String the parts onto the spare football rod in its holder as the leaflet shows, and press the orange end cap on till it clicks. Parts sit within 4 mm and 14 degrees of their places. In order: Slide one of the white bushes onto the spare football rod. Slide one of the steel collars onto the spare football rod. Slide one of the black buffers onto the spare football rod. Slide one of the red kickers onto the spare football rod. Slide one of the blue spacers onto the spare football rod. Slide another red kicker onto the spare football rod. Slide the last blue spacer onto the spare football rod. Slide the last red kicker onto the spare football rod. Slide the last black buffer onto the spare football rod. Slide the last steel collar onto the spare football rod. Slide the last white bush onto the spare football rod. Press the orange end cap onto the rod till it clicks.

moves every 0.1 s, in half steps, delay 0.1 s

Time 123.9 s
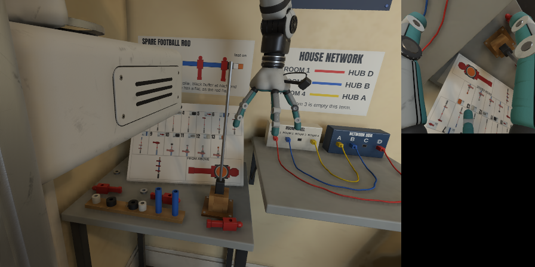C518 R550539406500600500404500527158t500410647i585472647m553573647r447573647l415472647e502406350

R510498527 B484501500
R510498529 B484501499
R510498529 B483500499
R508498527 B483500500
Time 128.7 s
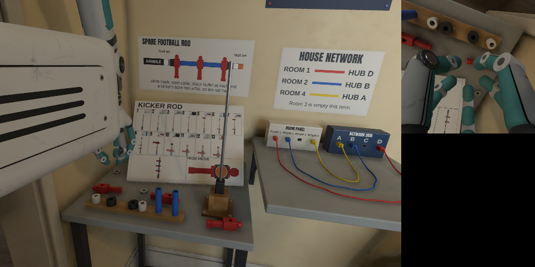C518 R439570393501600500428500570035t500470646i523493646m514519646r486519646l477492646e443416348

R455518484t500505499i496501498m498497498r502497498l504502498
R477508492t500509497i491503495m494492495r506492495l509503495
Rt500499501i506498502m503505503r497505503l494498503
Rt500500501i503499501m501502501r499502501l498499501
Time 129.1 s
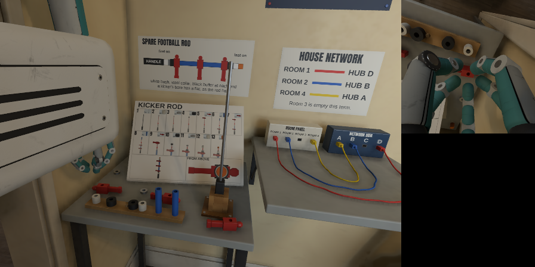C518 R430573391500600500429500570017t500479644i513495642m508512642r492512642l487496642e439418348

Rt500495503i511497505m507509505r493509505l489497505
Rl494498502
hold
R502496496i502499501
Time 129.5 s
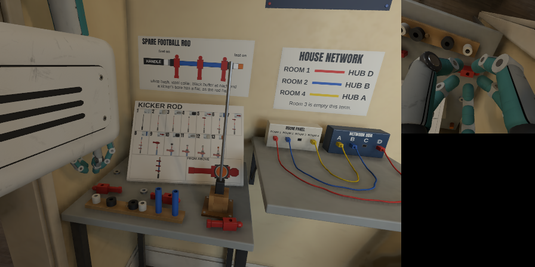C518 R430573390500600500429500570032t500475646i522493646m514519646r486519646l478493646e439418348

hold
hold
R502498498
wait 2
R502514498500502500500
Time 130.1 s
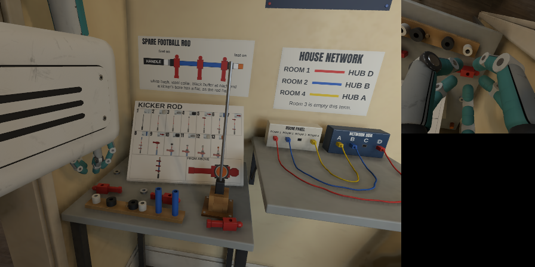C518 R430573390500600500429500570033t500475646i523492647m515520646r485520646l476492646e439418348

R502534498
R502550498
R502558498
R502562498
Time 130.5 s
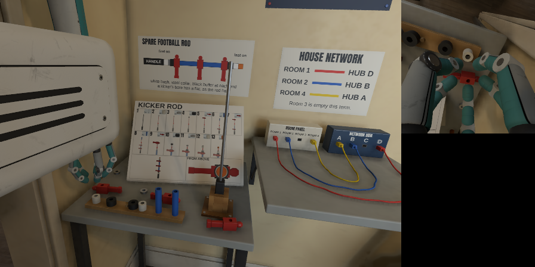C518 R430584390500600500429500571033t500475646i523492647m515520646r485520646l476492646e438426353

R502560498
R502548496
R502534498
R502524498
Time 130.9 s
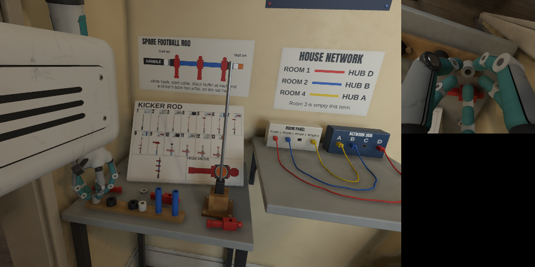C518 R430595390500600500429500571033t500475646i523492647m515520646r485520646l476492646e437436358

R502518498
R500510498
hold
hold
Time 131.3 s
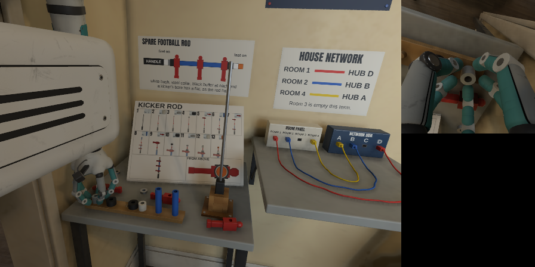C518 R430598390500600500429500571033t500475646i523492647m515520646r485520646l476492646e437438359

R502498498
Rt500501500i498501500m499499500r501499500l501500500
Rt500504500i495502500m497496500r503496500l504501500
hold
Rt500504500i495502500m497496500r503496500l504502500
Rt500504500i495502500m497496500r503496500l504502500
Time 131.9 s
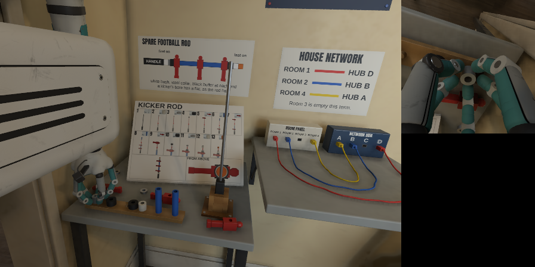C518 R430598390500600500429500571025t500479646i519494647m512516647r488516647l480493646e437438359

Rt500504500i495502500m497496500r503496500l504502500
Rt500504500i494502500m497496500r503496500l505501500
Rt500505500i494502500m497496500r503496500l505501500
Rt500502499i495501497m497496498r503497498l504501498
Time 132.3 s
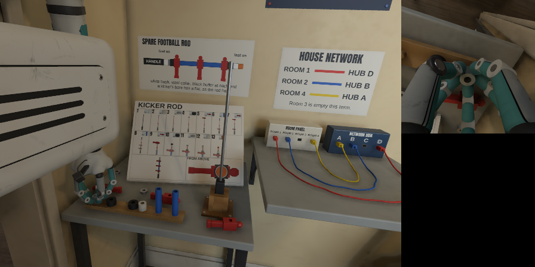C518 R430598390500600500429500571018t500482647i515495648m510514648r490514648l483494647e437438359

Rt500506496i490503493m494492494r506492494l509503494
Rt500510494i485505490m491487490r509487490l514505491
Rt500510494i484505490r509487490l515505491
R502494498i485505491m491488491r509488491l514506492
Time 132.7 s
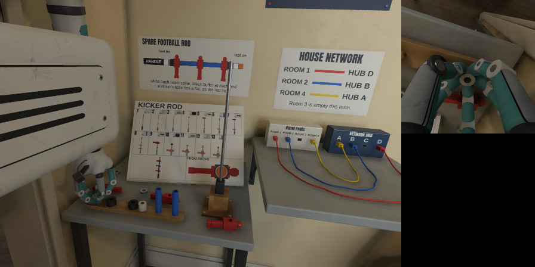C518 R430598390500600500429500571016t500483646i514496647m509512646r491512646l484494646e437438359

R502478498r509489492l513506492
R502460498i485504491m491489492
R510444499
R524434500
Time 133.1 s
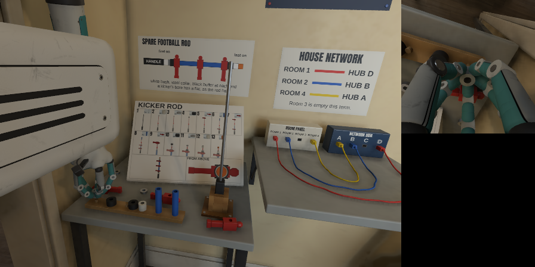C518 R431590390500600500429500571016t500483646i514496647m509512646r491512646l484494646e438431356

R542424501
R554418500
R560416501
R564418503
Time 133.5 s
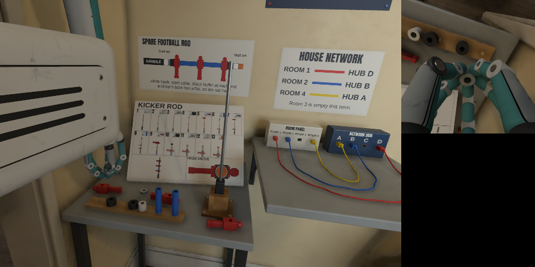C518 R442573391500600500429499571016t500483646i514496647m509512646r491512646l484494646e447417349

R566418503
R566418501
R566420501r508488492l512507492
R566420503
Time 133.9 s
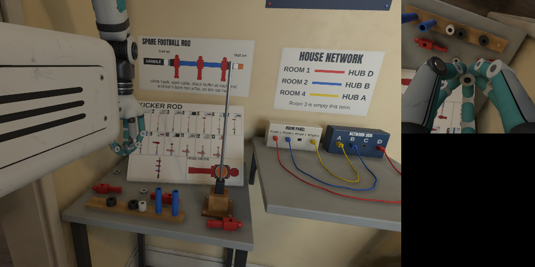C518 R457555392500600500429499571016t500483646i514496647m509512646r491512646l484494646e456405338

R566420503
R566420503
R566420503
R566420503
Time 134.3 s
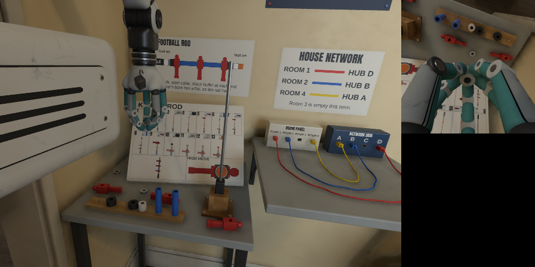C518 R471537393500600500429499571016t500483646i514496646m509512646r491512646l484495646e462397327

R568420503
R568420503
R568422503
R568422503
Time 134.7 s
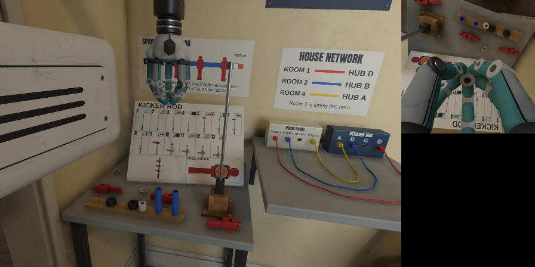C518 R486519394500600500429500571016t500483646i514496646m509512646r491512646l484495646e465392317

R568422503
R568422503
R570424500
R574426500
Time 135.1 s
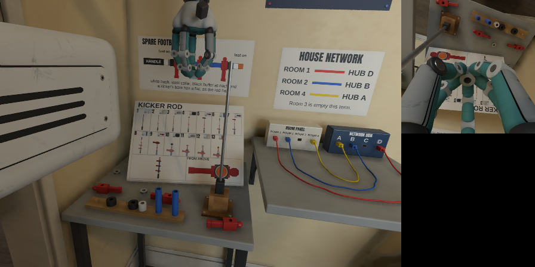C518 R502502394500600500429500571016t500483646i514496646m509512646r491512646l484495646e468390312

R574430502
R572436500
R558452499
R540470499
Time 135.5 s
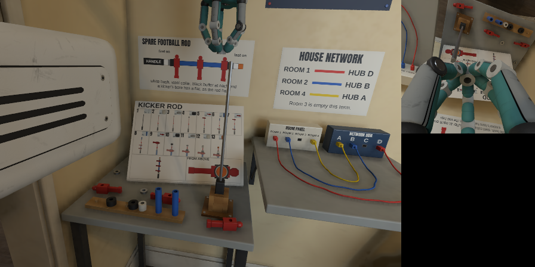C518 R517488395500600500429500571016t500483646i514496646m509512646r491512646l484495646e472390311

R520486498
hold
hold
Ri485503491l512508493
